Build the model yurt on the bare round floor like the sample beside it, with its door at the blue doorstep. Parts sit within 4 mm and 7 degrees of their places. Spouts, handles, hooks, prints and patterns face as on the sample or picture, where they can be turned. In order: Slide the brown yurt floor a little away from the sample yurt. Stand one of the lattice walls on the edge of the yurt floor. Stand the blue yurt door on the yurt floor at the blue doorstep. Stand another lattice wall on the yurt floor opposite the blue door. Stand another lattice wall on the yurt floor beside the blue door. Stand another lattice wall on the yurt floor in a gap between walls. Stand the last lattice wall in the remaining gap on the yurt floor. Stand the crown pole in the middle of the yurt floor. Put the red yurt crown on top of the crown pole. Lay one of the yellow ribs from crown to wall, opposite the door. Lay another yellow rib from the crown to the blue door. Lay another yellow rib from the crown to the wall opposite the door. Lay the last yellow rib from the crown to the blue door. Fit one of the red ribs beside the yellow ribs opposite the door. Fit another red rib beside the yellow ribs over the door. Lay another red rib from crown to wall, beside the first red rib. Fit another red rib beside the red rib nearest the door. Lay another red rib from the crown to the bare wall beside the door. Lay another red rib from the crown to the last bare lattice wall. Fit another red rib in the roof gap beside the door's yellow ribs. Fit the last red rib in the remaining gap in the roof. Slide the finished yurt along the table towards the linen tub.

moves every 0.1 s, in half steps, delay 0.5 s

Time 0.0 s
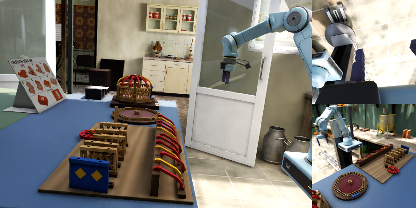C513 R593544595500600500503500600072e640468533

hold
R500494500
R500482500e500482500
R500466500e500464500
R500454500e500454500
R500448500e500456497
R500452500e502458499
R500456500e500458500
R500460500e500458500
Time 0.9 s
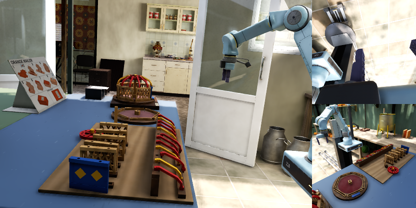C513 R593541595500600500503500600072e641467533

R500462500e500460500
R500470500e500462503
Re498476504
hold
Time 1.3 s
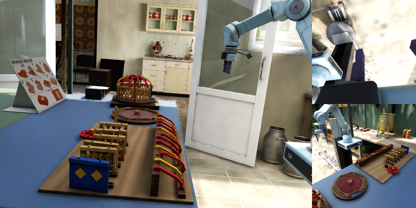C513 R593531595500600500503500600072e641457532

hold
hold
hold
R500498500
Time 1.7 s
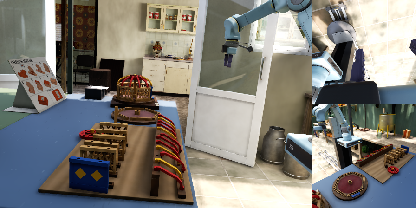C513 R593523595500600500503500600072e641449532

B507500492
B520500477
B534500459
B546501445
B553504436
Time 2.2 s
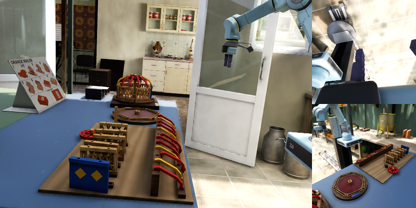C513 R593524595500600500503500600072e640448533

B554507434
B551508437
B545509443
B530508457
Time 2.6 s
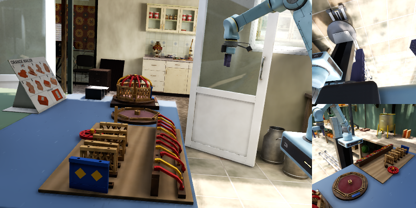C513 R593523600500600500510500600072e636447536

B512504472
hold
hold
hold
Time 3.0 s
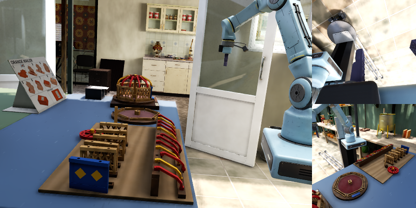C513 R593523615500600500529500596072e623447543

hold
hold
hold
R497502500
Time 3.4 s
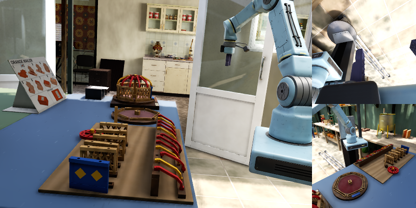C513 R598523620500600499538500593072e621447545

R487506498
R469512495501500502497
R445524492501498504500
R426536491501498504494
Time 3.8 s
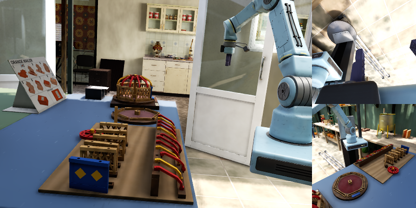C513 R597524620500600499537500593072e621447545

R409548489502498506500
R399552484502498506497
R396552484502498506500
R395554486504498507496
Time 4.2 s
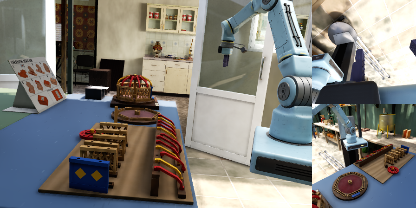C513 R592525619499600500537500593069e619448546

R393556484504498507500
R396552484504498507497
R393554484502498509500
R392554485501498507497
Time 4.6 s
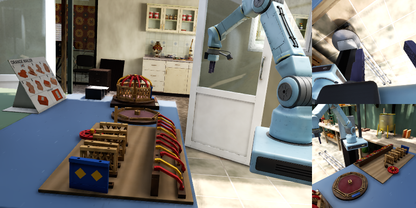C513 R569537616495600501535501594063e609453550

R393554484502498506500
R395552486504498507497
R395552486502498509500
R393554484502498509497
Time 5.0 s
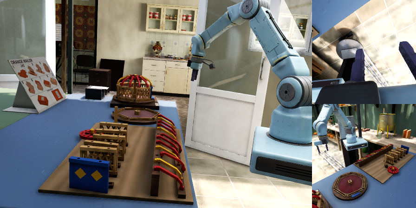C513 R549548613490599503534500594055e601458553

R393554484504498507500
R396552484502498506497
R398554486502498506500
R403552486504498507500
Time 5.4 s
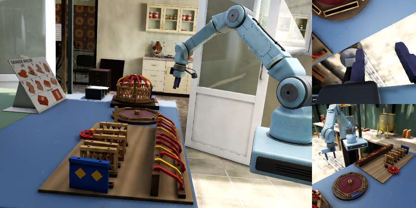C513 R526559609485599505532500595049e587468556

R416546488502498506500
R428542491502498506497
R449538494
R468530496
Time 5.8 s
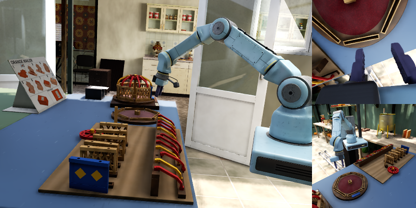C513 R503571606480598506531501595043e572482558

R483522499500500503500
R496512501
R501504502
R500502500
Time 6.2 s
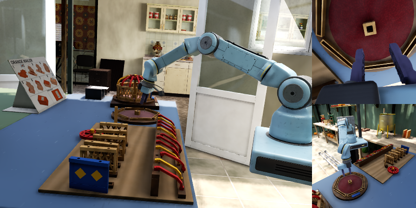C513 R485583603476597507529500596040e558500556

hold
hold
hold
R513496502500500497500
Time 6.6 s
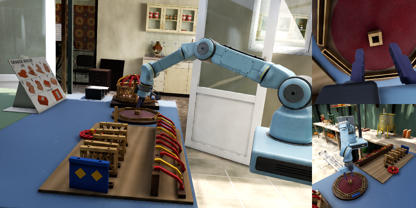C513 R482586603475597507529501596040e557504556

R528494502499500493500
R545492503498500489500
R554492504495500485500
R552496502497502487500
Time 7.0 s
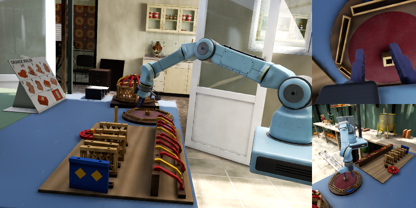C513 R482586603475597507529501596040e557504556

R541500501496500490500
R524504500498500494500
R508508501
hold
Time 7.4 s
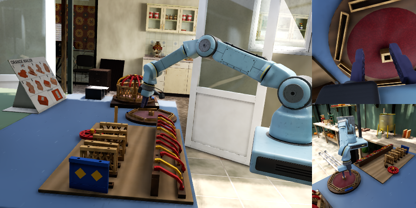C513 R490585603481598506529500596040e559500557

hold
hold
R507496502499500493500
R515492503497500487500
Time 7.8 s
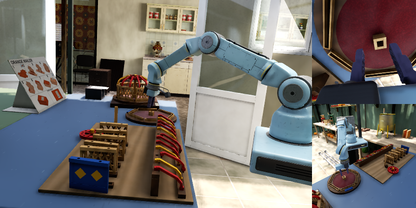C513 R497585604487599504530500595040e562496557

R521494500494500484500
R523498502494500481500
R514504501497500487500
R504506499
R500504500
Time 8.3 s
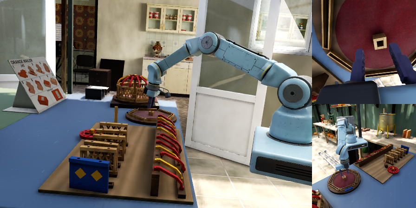C513 R498585604491599504530499595040e561497557

hold
hold
hold
R495510507
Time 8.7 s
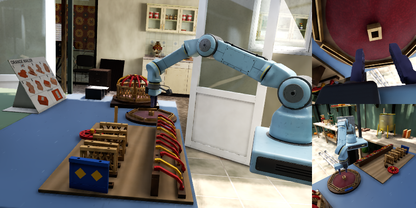C513 R502584604501600500530500595040e560499557

R491520514498500501500
R492532515
R495534512
R495534507
